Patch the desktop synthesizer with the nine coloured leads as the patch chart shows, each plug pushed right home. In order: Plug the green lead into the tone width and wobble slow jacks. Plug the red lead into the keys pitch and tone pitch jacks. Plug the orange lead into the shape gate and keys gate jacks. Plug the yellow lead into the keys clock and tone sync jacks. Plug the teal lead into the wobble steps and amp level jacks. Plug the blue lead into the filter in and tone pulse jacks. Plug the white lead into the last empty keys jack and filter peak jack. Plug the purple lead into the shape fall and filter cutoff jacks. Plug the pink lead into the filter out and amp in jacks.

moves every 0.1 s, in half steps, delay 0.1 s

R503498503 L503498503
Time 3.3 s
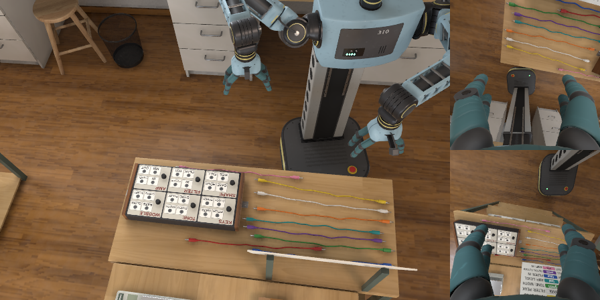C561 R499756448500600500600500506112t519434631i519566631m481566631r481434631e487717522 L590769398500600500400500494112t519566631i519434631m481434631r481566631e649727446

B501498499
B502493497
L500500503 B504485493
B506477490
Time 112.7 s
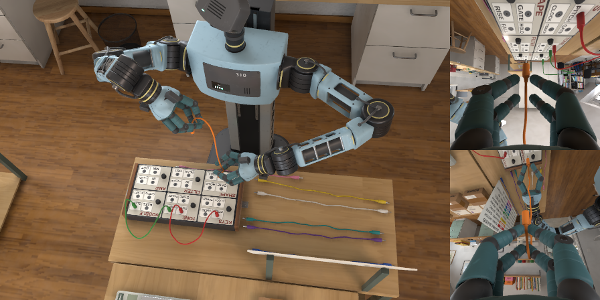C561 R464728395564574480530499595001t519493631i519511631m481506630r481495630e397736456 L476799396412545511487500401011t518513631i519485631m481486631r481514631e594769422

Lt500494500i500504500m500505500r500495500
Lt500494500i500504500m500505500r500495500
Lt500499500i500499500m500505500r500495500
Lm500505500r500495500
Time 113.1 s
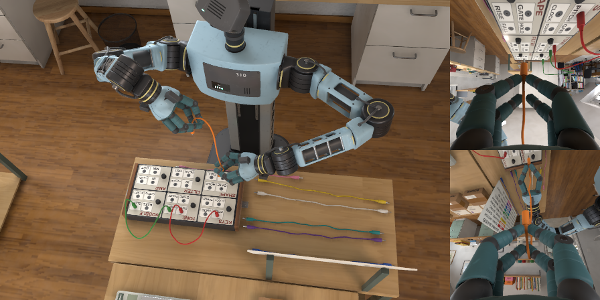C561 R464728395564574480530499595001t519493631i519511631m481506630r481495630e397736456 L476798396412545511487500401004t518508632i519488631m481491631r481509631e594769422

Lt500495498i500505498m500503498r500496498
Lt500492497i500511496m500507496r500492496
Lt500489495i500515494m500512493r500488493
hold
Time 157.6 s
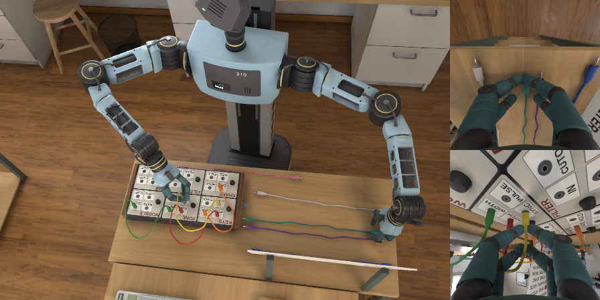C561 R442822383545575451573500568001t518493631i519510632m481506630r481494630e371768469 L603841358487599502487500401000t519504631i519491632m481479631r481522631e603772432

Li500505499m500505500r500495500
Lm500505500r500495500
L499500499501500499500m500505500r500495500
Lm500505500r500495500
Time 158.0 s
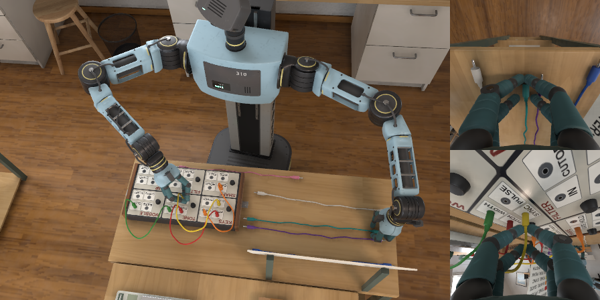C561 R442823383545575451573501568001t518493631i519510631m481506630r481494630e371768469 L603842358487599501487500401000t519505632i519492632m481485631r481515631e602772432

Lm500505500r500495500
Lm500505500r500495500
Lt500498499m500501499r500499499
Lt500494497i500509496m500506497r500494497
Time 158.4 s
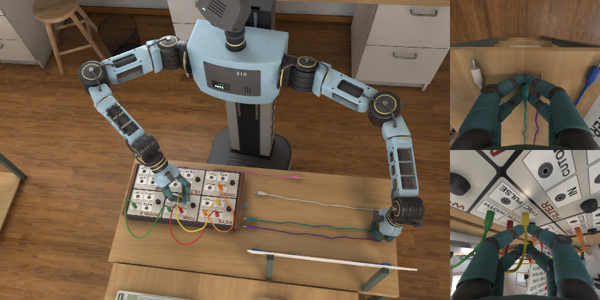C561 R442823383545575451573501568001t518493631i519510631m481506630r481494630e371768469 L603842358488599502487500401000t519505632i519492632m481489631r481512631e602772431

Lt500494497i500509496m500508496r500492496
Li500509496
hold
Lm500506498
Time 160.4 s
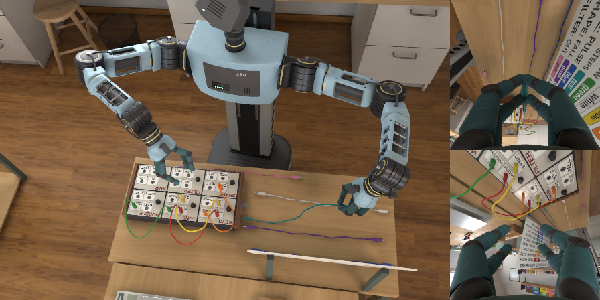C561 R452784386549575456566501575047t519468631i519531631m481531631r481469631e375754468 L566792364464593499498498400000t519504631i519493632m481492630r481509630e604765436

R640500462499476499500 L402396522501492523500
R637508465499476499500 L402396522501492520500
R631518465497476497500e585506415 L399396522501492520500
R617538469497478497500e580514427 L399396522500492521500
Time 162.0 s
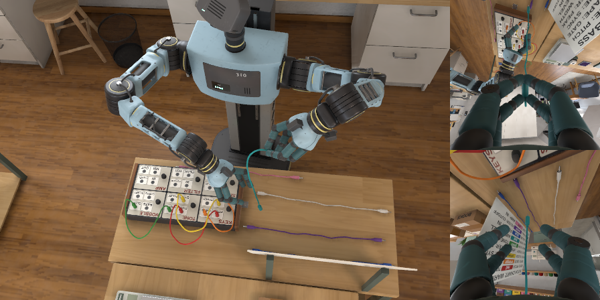C561 R492795375559574469546500589047t519468631i519531631m481531631r481469631e401756442 L515724373434575492513501401000t519504631i519493632m481492630r481509630e581736426

L497438503
L499464504
hold
hold
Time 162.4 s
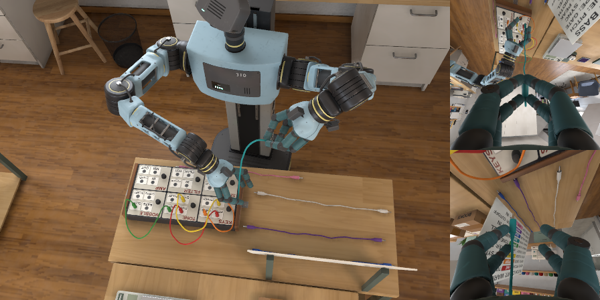C561 R492795375559574469546500589047t519468631i519531631m481531631r481469631e401756442 L515714373434575492513500401000t519504631i519493632m481492630r481509630e571730426

L500498503
hold
hold
hold
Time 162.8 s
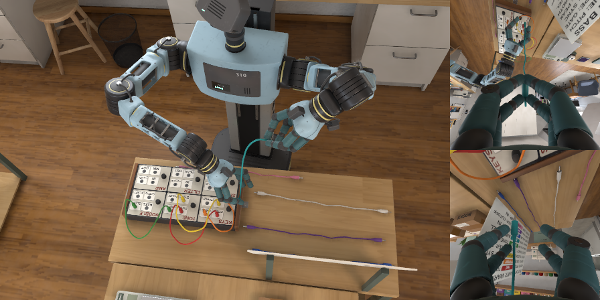C561 R492795375559574469546500589047t519468631i519531631m481531631r481469631e401756442 L515714373434575492513500401000t519504631i519493632m481492630r481509630e571729426

hold
hold
hold
hold
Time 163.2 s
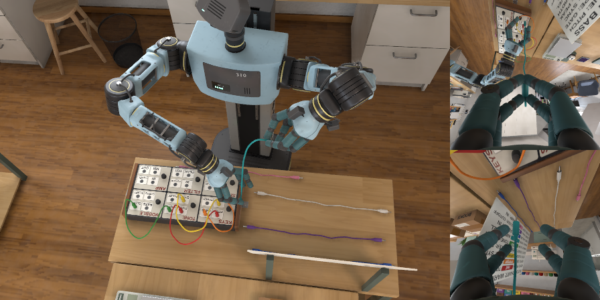C561 R492795375559574469546500589047t519468631i519531631m481531631r481469631e401756442 L515714373434575492513500401000t519504631i519493632m481492630r481509630e571729426

hold
hold
hold
hold
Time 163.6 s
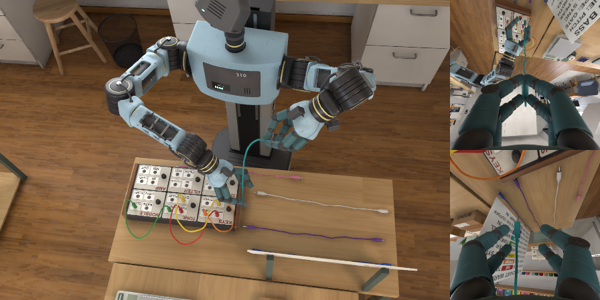C561 R492795375559574469546500589047t519468631i519531631m481531631r481469631e401756442 L515714373434575492513500401000t519504631i519493632m481492630r481509630e571729426

hold
hold
hold
hold
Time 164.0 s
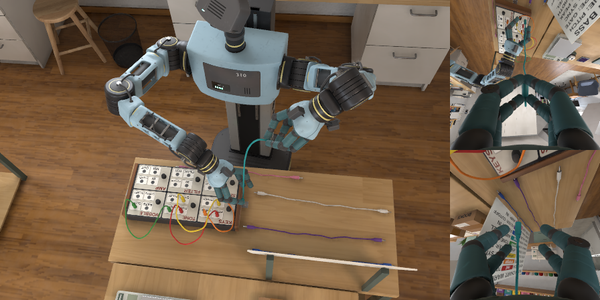C561 R492795375559574469546500589047t519468631i519531631m481531631r481469631e401756442 L515714373434575492513500401000t519504631i519493632m481492630r481509630e571729426

hold
hold
hold
hold
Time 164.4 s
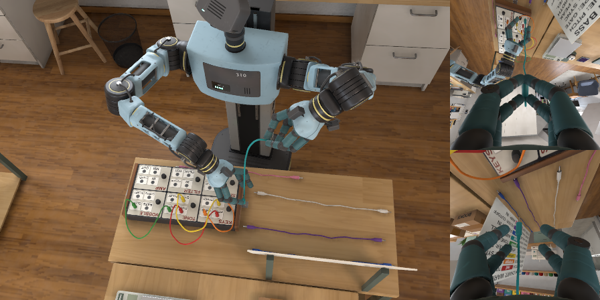C561 R492795375559574469546500589047t519468631i519531631m481531631r481469631e401756442 L515714373434575492513500401000t519504631i519493632m481492630r481509630e571729426

hold
hold
hold
hold
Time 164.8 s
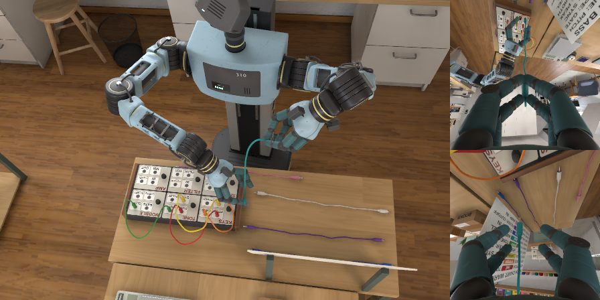C561 R492795375559574469546500589047t519468631i519531631m481531631r481469631e401756442 L515714373434575492513500401000t519504631i519493632m481492630r481509630e571729426

hold
hold
hold
hold
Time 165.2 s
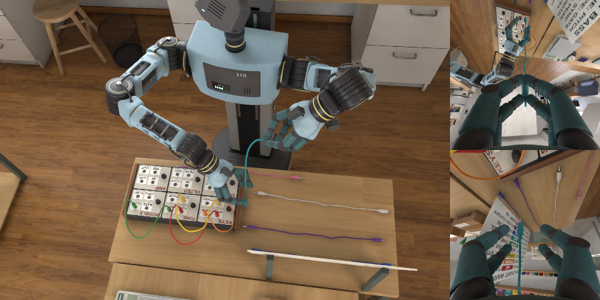C561 R492795375559574469546500589047t519468631i519531631m481531631r481469631e401756442 L515714373434575492513500401000t519504631i519493632m481492630r481509630e571729426

hold
hold
hold
hold
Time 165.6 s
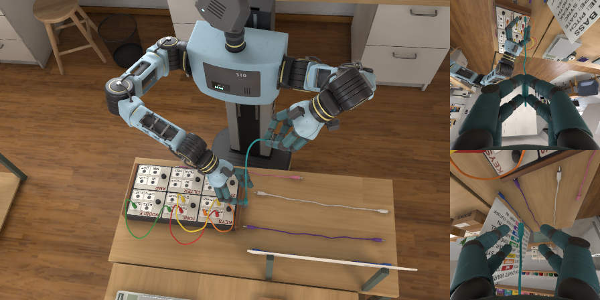C561 R492795375559574469546500589047t519468631i519531631m481531631r481469631e401756442 L515714373434575492513500401000t519504631i519493632m481492630r481509630e571729426

hold
hold
hold
R511496491t500504500i500497500m500497500r500504500
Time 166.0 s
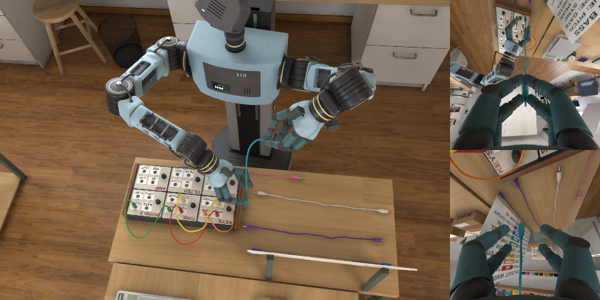C561 R492795375559574469546500589047t519468631i519531631m481531631r481469631e401756442 L515714373434575492513500401000t519504631i519493632m481492630r481509630e571729426

R523494480t500507500i500494500m500495500r500505500
R533492473500498500500t500504499i500493499m500493499r500507499
R531492474t500504500i500496500m500496500r500504500
R520494483t500505500i500495500m500495500r500505500
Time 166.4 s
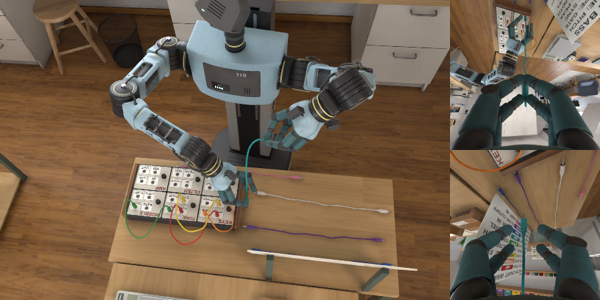C561 R496794371559575470546500589036t519474631i519526631m481525631r481475631e407757439 L515714373434575492513500401000t519504631i519493632m481492630r481509630e571729426

R510496492t500504500m500496500r500504500
Rt500504500i500496500m500496500r500504500
Rt500502500
Rt500505499i500493498m500493498r500508498
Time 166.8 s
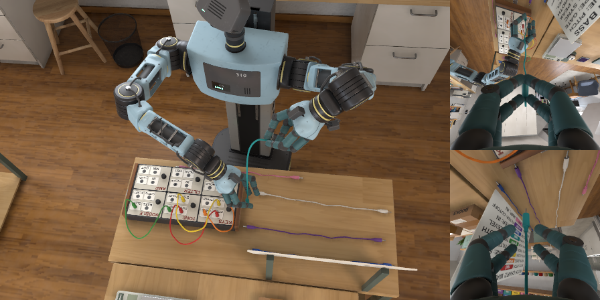C561 R497794369559574469546500589027t519479631i519522631m481521631r481479631e408758438 L515714373434575492513500401000t519504631i519493632m481492630r481509630e571729426

Rt500501500i500498500m500498500r500502500
Rt500504499i500494498m500494498r500506498
Rt500499501i500502501m500502501r500497501
R502498504t500503501i500497501m500497501r500503501
R507498504t500503500
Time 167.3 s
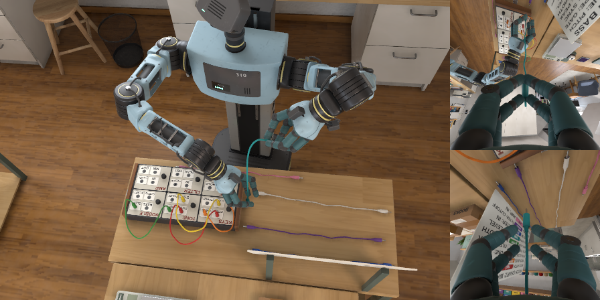C561 R498794369559574469546500589020t519482631i519518630m481517630r481483630e408758438 L515714373434575492513500401000t519504631i519493632m481492630r481509630e571729426

R510500504t500505500
R509500502t500505500i500496500m500496500r500505500
Rt500504500i500495500m500495500r500505500
Rt500505500r500505500
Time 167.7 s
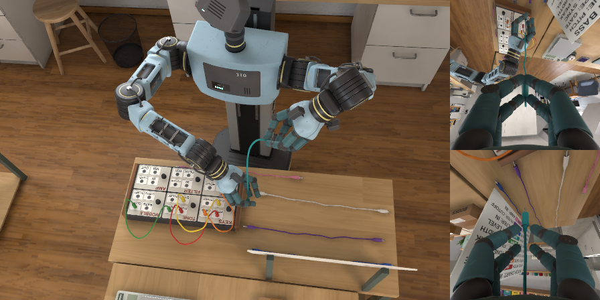C561 R499794370559574469546500589013t519486631i519515631m481515631r481486631e409758438 L515714373434575492513500401000t519504631i519493632m481492630r481509630e571729426

Rt500505500i500495500m500496500r500505500
Rt500505500i500495500m500495500r500505500
Rt500499500i500500501r500505500
Rt500499500i500500499m500495500
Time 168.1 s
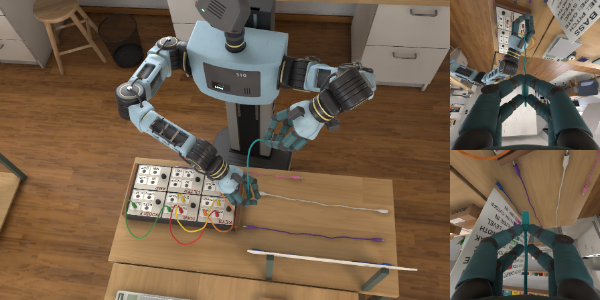C561 R499794370559574469546500589004t519491631i519511631m481510631r481492631e410758438 L515714373434575492513500401000t519504631i519493632m481492630r481509630e571729426

Rt500503499i500496498m500498499r500502499
Rt500507498i500490497m500494497r500507497
Rt500510496i500486494m500489494r500511494
Rt500510496i500485494m500488494r500512494
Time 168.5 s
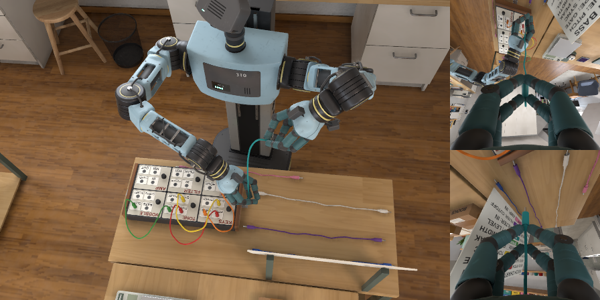C561 R499794369559574469546500589003t519492631i519510631m481507631r481494631e410758438 L515714373434575492513500401000t519504631i519493632m481492630r481509630e571729426

R496498504r500512494
R476498508 L495500506
R451494515e460496517 L489502509
R420488522e435496530 L484512512
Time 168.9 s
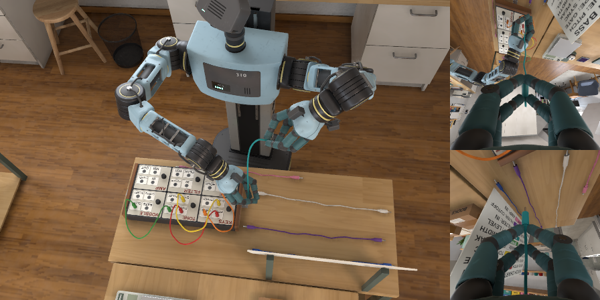C561 R499794370559574469546500589002t519492631i519510631m481506630r481495631e409758438 L515714373434575492513500401000t519504631i519493632m481492630r481509630e571729426

R397480528e418500542 L478522515
R381470530e415502549 L474540517500504500500
R374460531e416502556 L471554517
R374448531e424498560 L465570517500506500500
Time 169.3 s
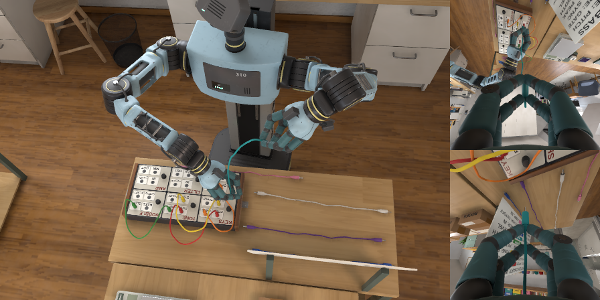C561 R481790374560574468546501589001t519492631i519510631m481506630r481495631e393757447 L512718375434575492512500401000t519504631i519493632m481492630r481509630e576733426

R378438533e432496560 L461584519500508500500
R384426532e445494555 L456598519500510500500
R387418532e454490553 L450608519500510500500
R394414531e464486548 L446616518500510500500
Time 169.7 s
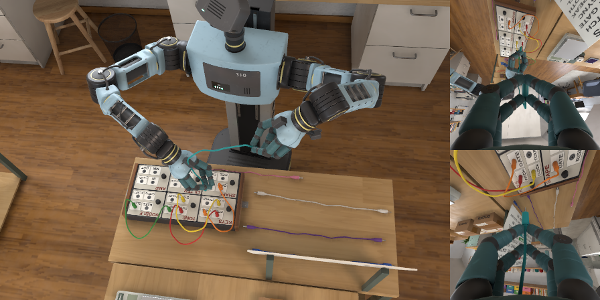C561 R462780378560574468546501589001t519492631i519510631m481506630r481495631e383756457 L505733377434575495508500400000t519504631i519493632m481492630r481509630e583740425

R399410530 L440620518500510500500
R409410528 L434622519500510500500
R416410527 L430620520500510500500e502530483
R423412525 L426618519501510501500e493524480
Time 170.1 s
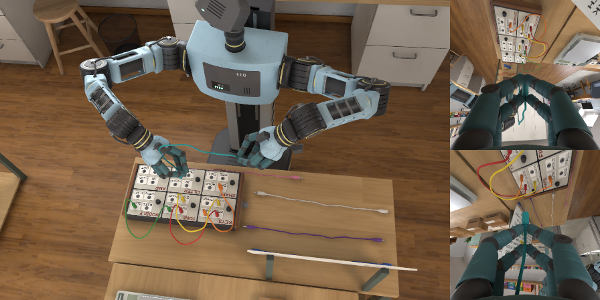C561 R447768382560574469546501589001t519492631i519510631m481506630r481495631e379754462 L496750380434575497503500400000t519504631i519493632m481492630r481509630e586745424

R429414525 L423616519501510501500
R435416524 L419612521499510501500
R439418523 L413608521499510501500
R444422522e512470505 L408604521499510501500
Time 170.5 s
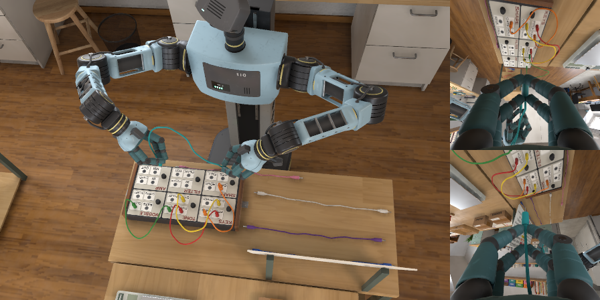C561 R435754386560574469546500589001t519492631i519510631m481506630r481495631e378751465 L484769383433574502498500400000t519504631i519493632m481492630r481509630e584748420

R449426521e514468505 L402600522500508500500
R451430521500502500500 L398594523500508500500m500509496
R454434521 L394588525500506500500
R454440521 L388580525499506501500
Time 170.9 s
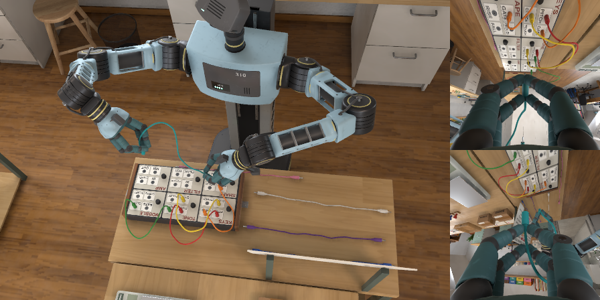C561 R425740389560574469546500589001t519492631i519510631m481506630r481495631e380745467 L466787386434575506492500400000t519504631i519493632m481492630r481509630e572751412

R457446520 L382572525499506501500
R458454519 L377562526
R461462519 L374552526499504501500t500494498i500510496m500504499r500495498e381506479
R465472517 L378538527m500504499
